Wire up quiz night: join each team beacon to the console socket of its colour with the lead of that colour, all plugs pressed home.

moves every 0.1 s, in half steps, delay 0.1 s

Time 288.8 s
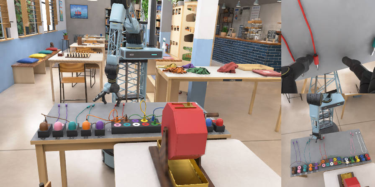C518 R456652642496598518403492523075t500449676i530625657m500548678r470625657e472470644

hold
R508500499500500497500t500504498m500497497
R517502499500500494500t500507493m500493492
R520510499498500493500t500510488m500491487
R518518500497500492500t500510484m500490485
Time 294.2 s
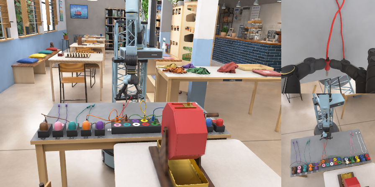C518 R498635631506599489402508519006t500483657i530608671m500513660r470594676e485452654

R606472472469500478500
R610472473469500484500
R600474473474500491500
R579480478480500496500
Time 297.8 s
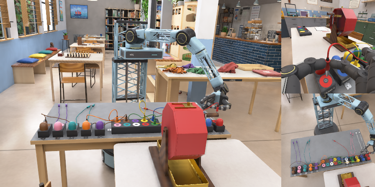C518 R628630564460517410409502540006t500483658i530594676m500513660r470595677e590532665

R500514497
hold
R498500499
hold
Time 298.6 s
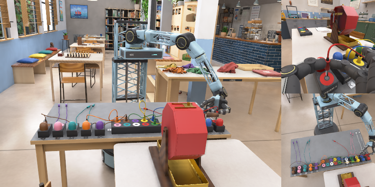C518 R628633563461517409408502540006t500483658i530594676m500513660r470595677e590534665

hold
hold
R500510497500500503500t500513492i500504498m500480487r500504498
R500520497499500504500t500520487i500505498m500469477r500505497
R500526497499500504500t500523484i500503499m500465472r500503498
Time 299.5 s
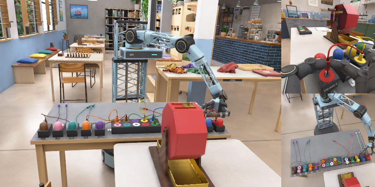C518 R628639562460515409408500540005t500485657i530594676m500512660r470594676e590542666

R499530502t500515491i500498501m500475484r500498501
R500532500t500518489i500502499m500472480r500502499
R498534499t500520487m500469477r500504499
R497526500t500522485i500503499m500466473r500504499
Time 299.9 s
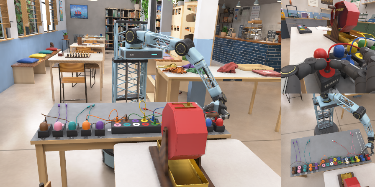C518 R628643562460515409408501540005t500485657i530591678m500513660r470591678e590547666

Ri500502499m500464472
Rt500522484r500501499
hold
hold
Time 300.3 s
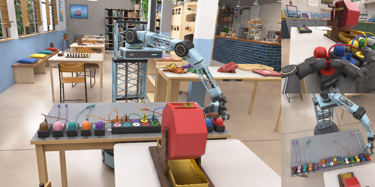C518 R628644562461515409408501540005t500485657i530594677m500513660r470594677e590547666

hold
hold
hold
hold
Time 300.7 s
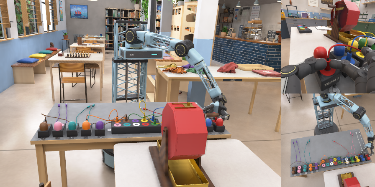C518 R628644562461515409408501540005t500485657i530594677m500513660r470594676e590547666

hold
hold
hold
hold
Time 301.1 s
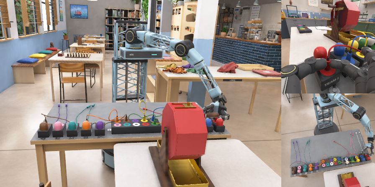C518 R628644562461515409408501540005t500485657i530594677m500513660r470594676e590547666

hold
hold
R498510499t500517489m500471480
R498502499t500506497m500489495
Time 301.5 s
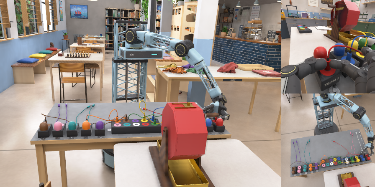C518 R628644562461515409408501540005t500485657i530594677m500513660r470594676e590547666

R498500499t500499500m500499500
Rm500500501
Rt500499500m500500499
R499496502t500499500
R504476514502500501500t500497500m500502500
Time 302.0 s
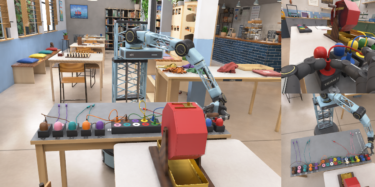C518 R628643562461515409408500540008t500483657i530594677m500514660r470594676e590546666

R512452529504500501500t500493500i500510495m500507500r500510495
R521430549512500505500t500489500i500517491m500511500r500517491
R525426566521498510500t500492500i500517491r500517491
R518426574529494512500t500496500i500516489m500505500r500516489
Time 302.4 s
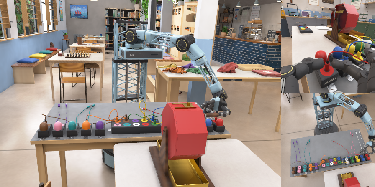C518 R630636568461518410408498539020t500477658i530602672m500520660r470603672e591535666

R505434571535490509500i500514489r500514490
R480454557536486504500i500511491r500511491e453368478
R459476544535482499500
R440494533532478493500i500504498
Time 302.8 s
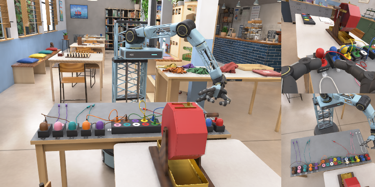C518 R631623583468537413405484528029t500473657i530622659m500525660r470622659e584502664

R432502526532474490500r500503497
R427508524532474490500i500501499r500503497
R425510520532474490500
R422512520532474490500r500503497
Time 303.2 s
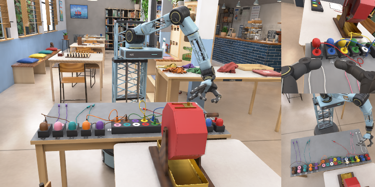C518 R618624589486556419401487507029t500473657i530624657m500525660r470619662e568484658

R418512522532474490500r500503497
R415514522532474490500r500503497
R415514522531474492500r500506494
R425514520528478495500
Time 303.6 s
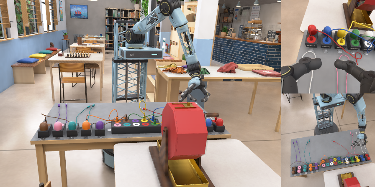C518 R603626594505572431401494487029t500473657i530624657m500525660r470617663e547472652

R436512516524482497500
R444510516521484497500
R440510514521484497500
R422512520524480500500
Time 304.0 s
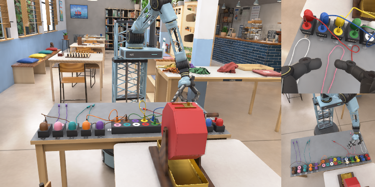C518 R590629598515582444404499473029t500473657i530624657m500525660r470619662e532467648

R403518524527476502500
R397520528529476506500
R401518526526476509500
R424514521521480510500
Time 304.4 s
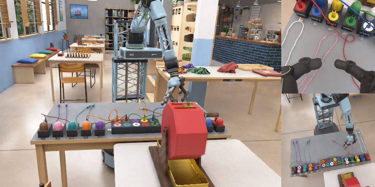C518 R572632604520590462409503459029t500473657i530624657m500525660r470619662e517462647

R442512516516486509500
R439510516514486512500
R426514521515480516500
R415516525520476520500
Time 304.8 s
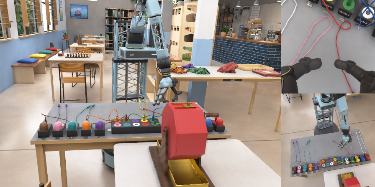C518 R560635608519595473413503450029t500473657i530624657m500525660r470619662e517460649

R415516522521474521500
R419516520522472524500
R422516523520472525500
R426514521518472526500
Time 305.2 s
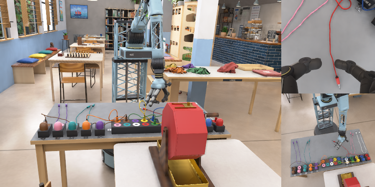C518 R541639614508599491426500433029t500473657i530624657m500525660r470619662e530460653

R429514521518472526500
R431520522518472526500
R435528526518474526500
R452538528513482519500
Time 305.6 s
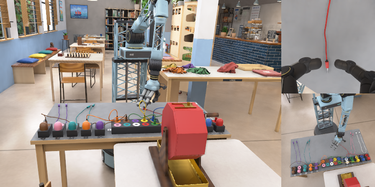C518 R527642619492600504440498420029t500473657i530624657m500525660r470619662e543465654

R472544526506490511500
R487532518
R496514507500498503500
hold
